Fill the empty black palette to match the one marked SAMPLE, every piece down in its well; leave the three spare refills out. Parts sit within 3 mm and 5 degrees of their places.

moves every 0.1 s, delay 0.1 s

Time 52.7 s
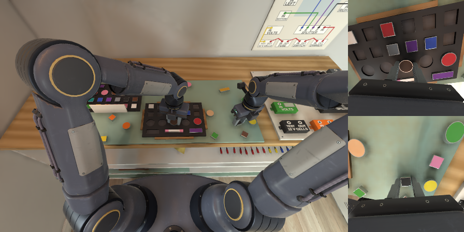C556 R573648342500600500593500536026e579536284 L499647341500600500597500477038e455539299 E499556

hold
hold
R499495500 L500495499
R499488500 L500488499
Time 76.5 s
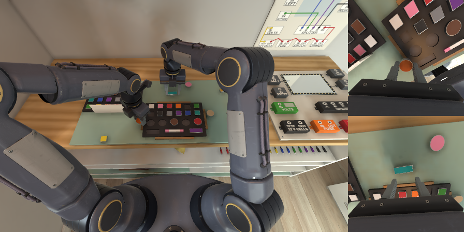C556 R499640381500600500600500503048e538554319 L465639337500600500580500440034e432534284 E499556

R535502534 L539502503501494500500
R532503531 L536504503501494500500
R525504524 L528505502500495500500
R517506516 L518506501500497499500
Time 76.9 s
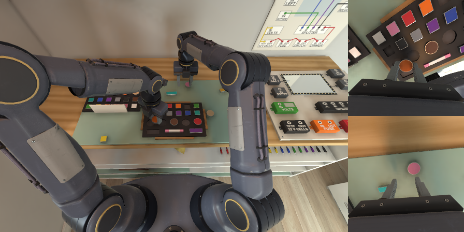C556 R513641396500600499600500503048e543562326 L481640339499600500585501447034e441536291 E499556

R509505509 L510505500500498499500
R503502503
R500499500 L500500499
hold
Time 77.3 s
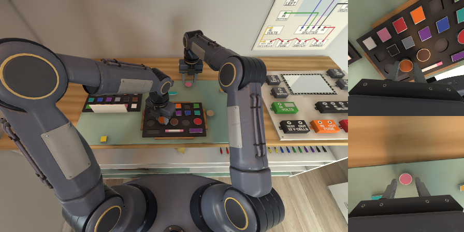C556 R518643401500600500600500503048e544567329 L486642340500600500587500450034e444537293 E499556

hold
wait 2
R499499499 L499500500
hold
hold
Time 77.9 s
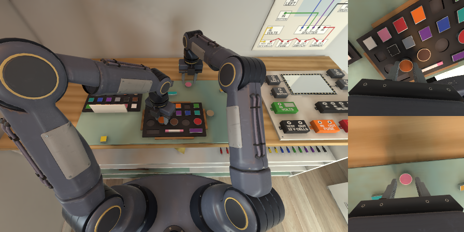C556 R518643401500600500600500503048e544567329 L486643340500600500587500450034e444537294 E499556

hold
R500504498 L500503498
R500509498 L500507498
R500510498 L500507499
R500508499 L500506499
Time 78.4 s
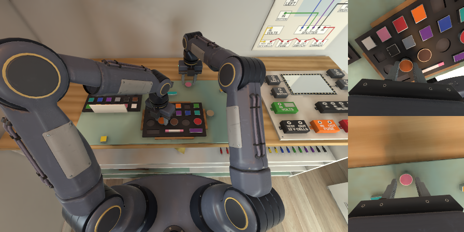C556 R518645401500600500600500503048e544567329 L486644340500600500587500450034e444537294 E499556

R500505499 L500505499
L500503499
L500501499
hold
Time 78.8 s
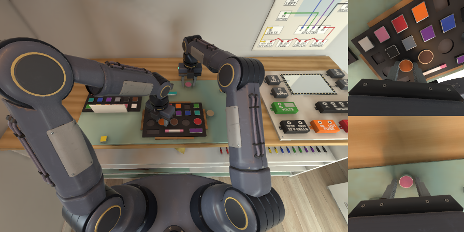C556 R518648401500600500600500503048e543568330 L486647340500600500587500450034e445538296 E499556

hold
R500499499500500500480 L500500499500500500510
L500500499500500500507
hold
hold
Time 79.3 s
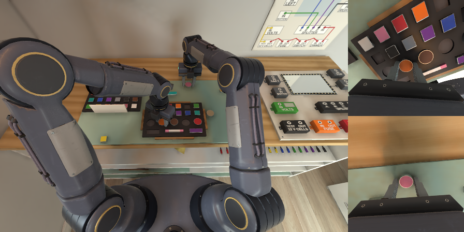C556 R518648401500600500600500503036e543568330 L486647340500600500587500450040e445538296 E499556

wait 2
R500498499 L500498499
R500492499 L500492499
R500485498 L500486499500501500500
R499483489 L499484500501507500500
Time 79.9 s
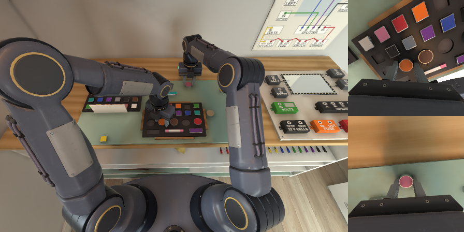C556 R518647401500600500600500503034e544567329 L486646340500600500587500450041e445537295 E499556

R498485478 L498485501501514500506
R497488468 L495485503500518500500
R496491461 L492484504500518500500
R496494459 L490485506500518500500
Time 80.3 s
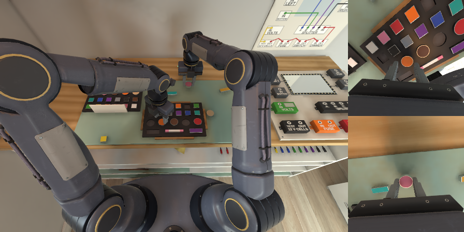C556 R517641393500600500600500503034e546558323 L485639341500600500576500435041e441536292 E499556

R496495458 L489485507500518500500
R496497459e510480478 L487487507500517500500
R496498458 L487489508500518500500
R496499459 L487490508500518501500
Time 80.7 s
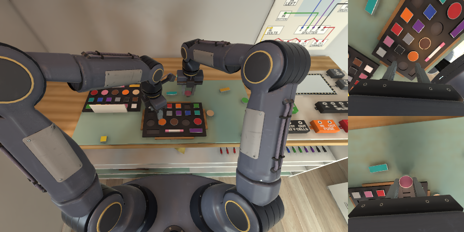C556 R516639375500600500600500503034e550547312 L480633344500600500556500417047e436536290 E499556

R496500458 L486490508500518501500
R496501458 L486491509500518500500
R497502460 L486493509500518500500
R497503462 L486494508500517500500
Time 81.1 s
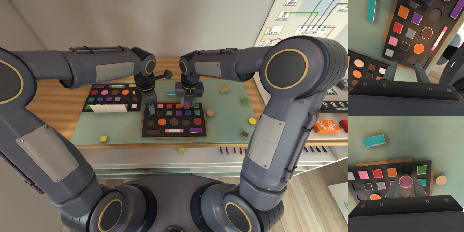C556 R514639357500600500600500503034e553539302 L474629348500600500532500405047e433537290 E499556

R497505466 L487496508500516500500
R498506475 L490497506500514500500
R499506484 L493498504500511500500
R500504492
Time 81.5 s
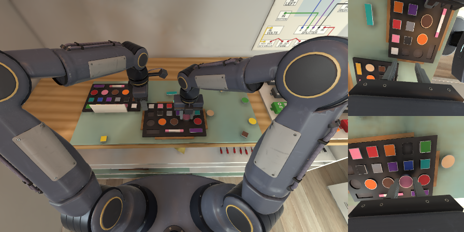C556 R513641343500600500600500503034e555536296 L468627352500600500508500400047e430538291 E499556

L500500500501501500500
hold
hold
R500503499
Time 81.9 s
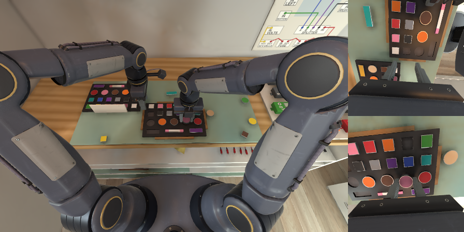C556 R513642341500600500600500503034e555536295 L468627352500600500503500400047e429538290 E499556

R499507499
R500508499
R500506499
R500504499
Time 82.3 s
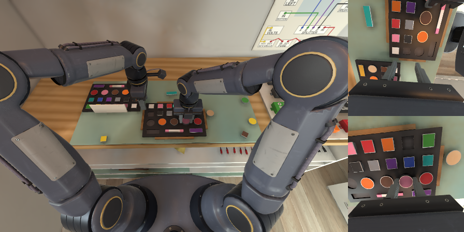C556 R513645341500600500600500503034e554536297 L468627352500600500503500400047e429538290 E499556

R500504499
hold
hold
R500500499500500500510 L500499499
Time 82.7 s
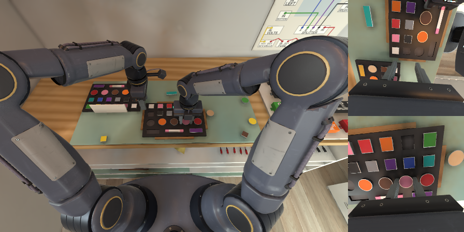C556 R513647341500600500600500503034e553537297 L468627352500600500503500400047e429538290 E499556

R500500499500500500507
hold
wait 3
R500498500 L501499499
R500492500 L509500499
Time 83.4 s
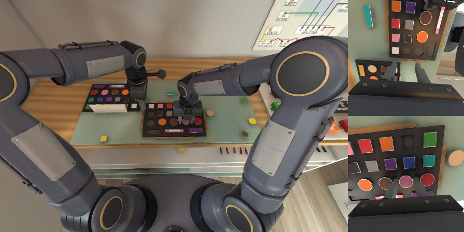C556 R513647341500600500600500503041e553537297 L467627352500600500503500400047e429538290 E499556

R502486499501499500500 L518500499
R513486496501493500500 L528500499
R524489493500486500497 L534500500
R535492491500483500500 L537502500
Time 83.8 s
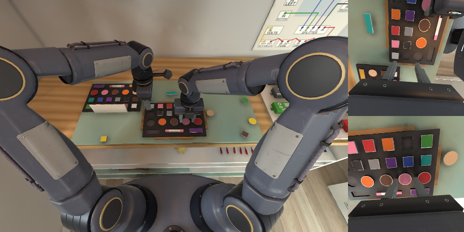C556 R515642341500600500600500507041e556535294 L475627352500600500503500400047e433538293 E499556

R540495489500483500500 L537503499
R543496488500483500500 L538503499
R543497489499483499500 L536503500
R542499489499483499500 L535504500
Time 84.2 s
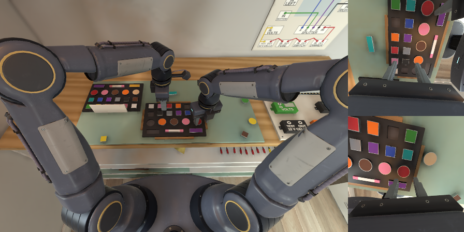C556 R532640337499600501594501533038e568533286 L491628353500600500503500400047e441540300 E499556

R542499489500483499500 L536504499
R543499489500483499500 L537505499
R543500488500483500500 L536505499
R542502489500483500500 L534506500
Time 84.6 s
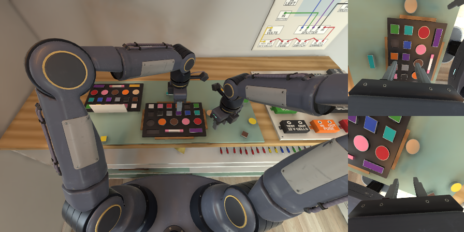C556 R550640333500600500583500556038e576533276 L507631353500600500503500400047e451544306 E499556

R541502489500483499500 L535506500
R539503490500483499500 L535507500
R535504490500483499500 L535508499
R526505493500486500500 L535510500
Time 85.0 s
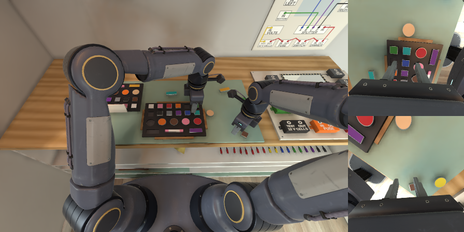C556 R568641329500600500566500575038e579532269 L522633354500600500503500400047e462549310 E499556

R515505495500490500500 L533510500
R507503497 L530512500
L526513499
L517512499
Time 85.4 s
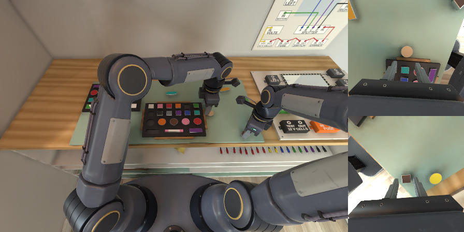C556 R576643327499600500554500584038e580533268 L537638354500600500503500400047e475556313 E499556

L509510499
L503506500
hold
hold
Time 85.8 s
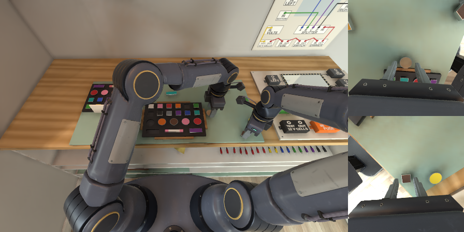C556 R576643327500600500554500584038e580533268 L542643354500600500503500400047e479559314 E499556

hold
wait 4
L499503499
L499507498
L499510498
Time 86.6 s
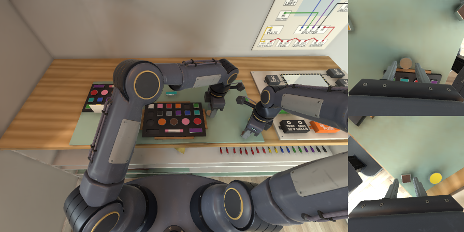C556 R576643327500600500554500584038e580533268 L542644354500600500503500400047e479559314 E499556

L499509499
hold
L499501499
L499499499500500500481
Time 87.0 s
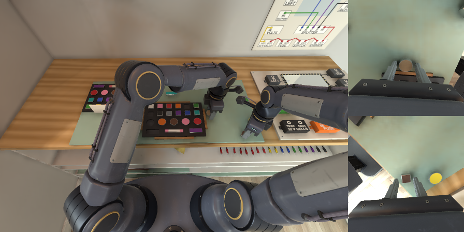C556 R576643327500600500554500584038e580533268 L542647354500600500503500400047e480561315 E499556

L499499499
hold
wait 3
L499498499
L499492499
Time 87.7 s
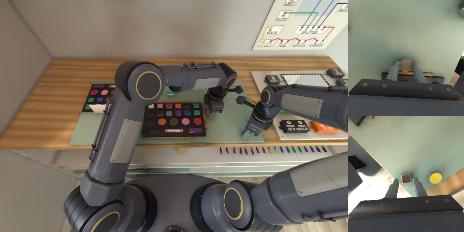C556 R576643327500600500554500584038e580533268 L542647354500600500503500400034e480561315 E499556

L497486499500499500500
L487483497500493500500
L474484495500486500500
L463488493500482500500
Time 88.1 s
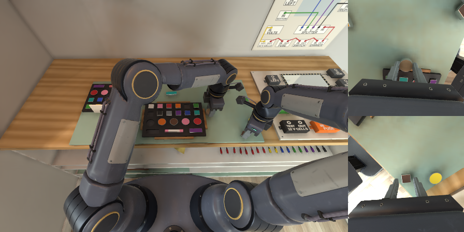C556 R576643327500600500554500584038e580533268 L540643354500600500508500400034e477557314 E499556

L456491491500482500500
L452494490500482500500
L452496490499482500500
L452497490499482500500
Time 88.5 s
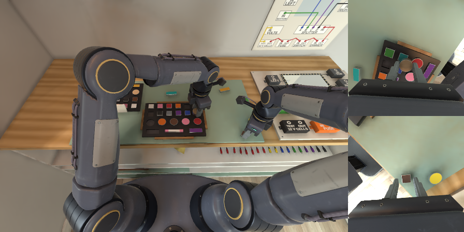C556 R576643327500600500554500584038e580533268 L522639350500600501534501406034e464547308 E499556

L452498491500483501500
L452499491500483500500
L452500490500482500500
L452501490500482500500
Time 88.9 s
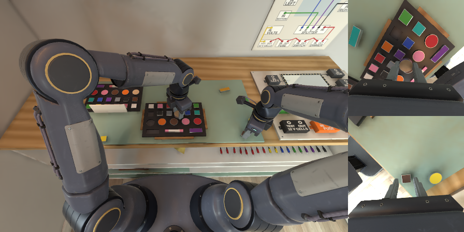C556 R577643327500600500554500584038e580533268 L501638346500600500558500419034e451540300 E499556

L452502491500482501500
L456503492500483501500
L461505492500483500500
L471507494500486500500
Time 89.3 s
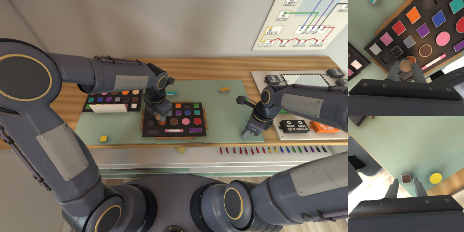C556 R577643327500600500554500584038e580533268 L481639342500600500578500437034e441536291 E499556

L482507496499490500500
L492504498500495500500
hold
L499499499
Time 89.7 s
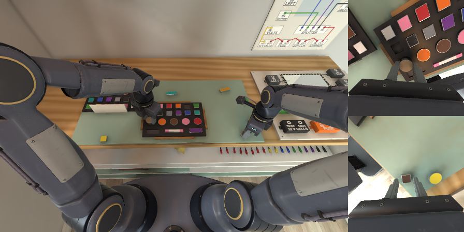C556 R577643327500600500554500584038e580533268 L472642340500600500587500451034e438535289 E499556

hold
R500500500 L500500499
R500504500 L500503499
R500508499 L500506499
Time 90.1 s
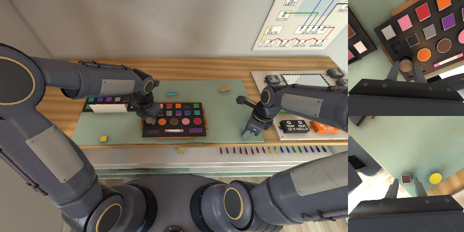C556 R577643327500600500554500584038e580533268 L472643340500600500587500450034e438535289 E499556

R500510499 L499507500
R500508499 L499506499
R500504499 L500505499
L500503499
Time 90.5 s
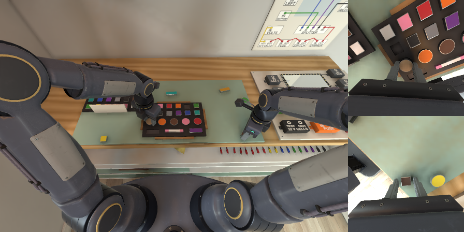C556 R577647327500600500554500584038e580533271 L472645340500600500587500450034e438536290 E499556

L499502499
R499499499
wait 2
R499499499500500500480 L500500499500500500510
L500500499500500500507
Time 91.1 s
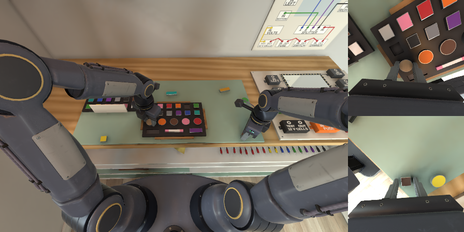C556 R577647327500600500554500584038e580533272 L472646340500600500587500450034e439536291 E499556

hold
R500500500
hold
hold
R500498499 L499498499
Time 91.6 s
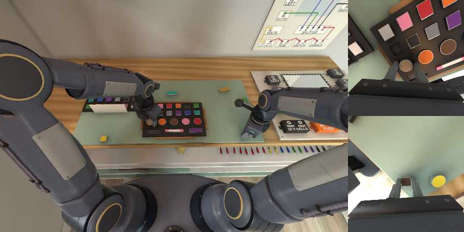C556 R577647327500600500554500584025e580533272 L472646340500600500587500450041e439536291 E499556

R500492499 L499492499
R497486500 L498486498500499500500
R486484503500505500500 L487485494500494500500
R474485506500510500500 L474489489500488500497
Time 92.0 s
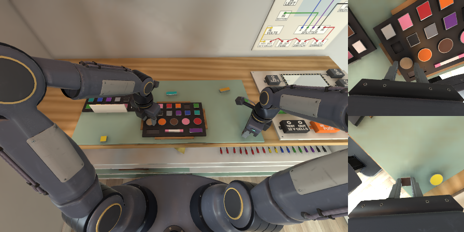C556 R576644327500600500555500584025e580533269 L471643340500600500588500452041e438535289 E499556

R462487509500512500500 L462493484500485500500
R454491511500512500500 L456495481500484500500
R451494511500512500500 L454497480500484500500
R450495511500512500500 L454499480500485501500
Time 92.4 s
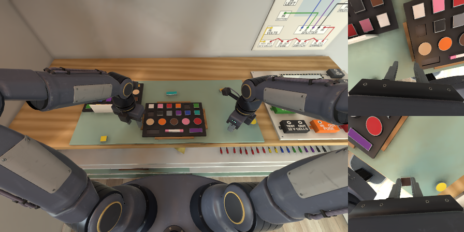C556 R559639331500600500569500573025e579532271 L455640332501600500596500473038e430533278 E499556

R450496512500512500500 L454500480500485501500
R450497512500512501500 L454501480499485500500
R451498512501512501500 L457503481499485500500
R451499512501513500500 L462504483500485501500
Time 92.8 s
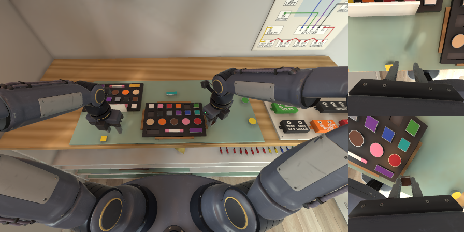C556 R537637336500600500581500559025e573533282 L435640324501600500600499495038e424532266 E499556

R451499512500513500500 L472505488500488501500
R451499512500512501500 L482506492500492500500
R452500511501512501500 L492504496500496500500
R451501511501512501500
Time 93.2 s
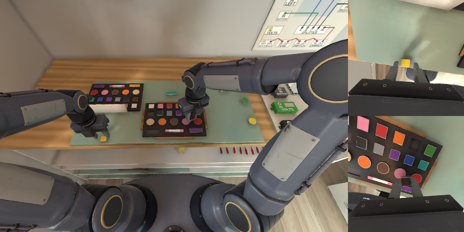C556 R515637342501600500590500543025e561535293 L425643319501600500599499511038e422532261 E499556

R452501512500512501500
R452501512500512500500
R452502512501512500500
R453504511501512501500
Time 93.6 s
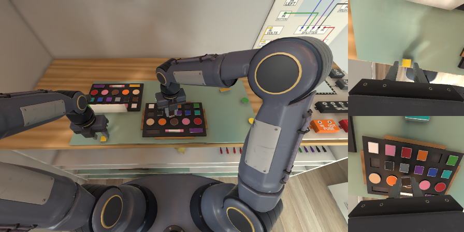C556 R494638347501600500597499525025e546539301 L425643319500600500599500511038e422532260 E499556

R455505511500512501500
R461506510500511500500
R470507507501509501500
R482507504501507501500
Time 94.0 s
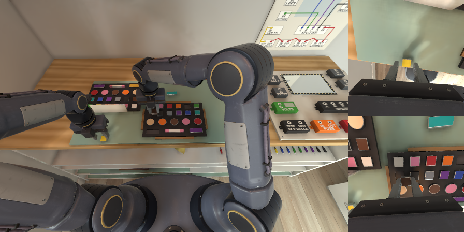C556 R475641351501600500600499508025e530546307 L425643319500600500599500511038e423532260 E499556

R493504502
L501499499
R501499499
hold
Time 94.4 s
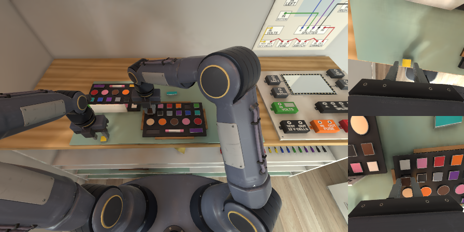C556 R472643352500600500600500503025e526548308 L425643319500600500599500511038e423532260 E499556

hold
hold
L502499499
R502499499
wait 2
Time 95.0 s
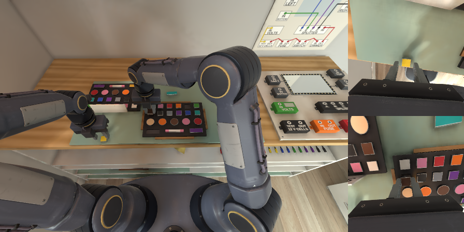C556 R472642352500600500600500504025e526548308 L425643319500600500599500511038e423532260 E499556

hold
R501503500 L501504499
R501507500500501500500 L501509499
R501508500 L501510499
R501506499 L501508499
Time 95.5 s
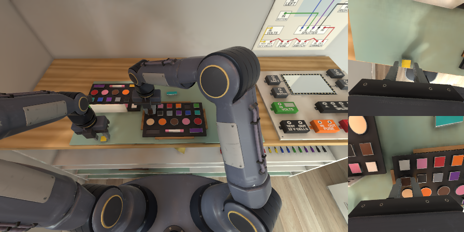C556 R472644352500600500600500503025e526548308 L425645319500600500599500511038e423532262 E499556

R501504499 L501504499
R501504499
hold
L501499499
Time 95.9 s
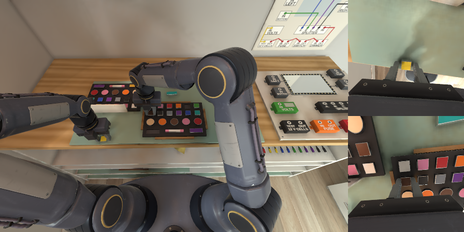C556 R472646352500600500600500503025e525549309 L425647319500600500599500511038e423532264 E499556

hold
hold
R501500499500500500510 L501499500500500500480
R501500499500500500506
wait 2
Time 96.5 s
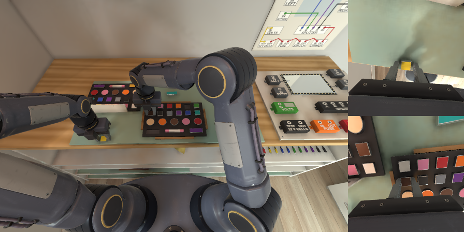C556 R472646352500600500600500503025e525549309 L425647319500600500599500511037e423532265 E499556

hold
hold
R501495499 L501496499
R501488499 L501489499
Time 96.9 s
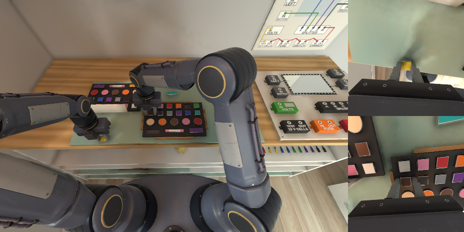C556 R472647352500600500600500503031e525549309 L425647319500600500599500511025e423532264 E499556

R508484502500499500500 L508483502
R521486508500498500500 L520483508
R535490514500497500537 L532486514500501501500
R544493517500496500500 L541490519
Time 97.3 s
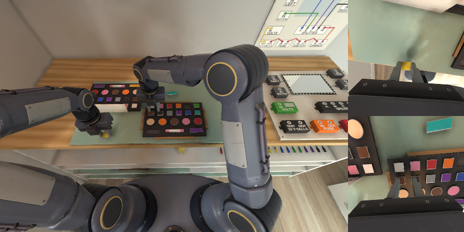C556 R478641355500600500600500505031e529547308 L431641322500600500599500511025e423532262 E499556

R548495519500496500500 L546493521500502500500
R552496520500497500500 L549494522
R550497519500497500500 L548496521500501499500
R551497519500497500500 L550497522
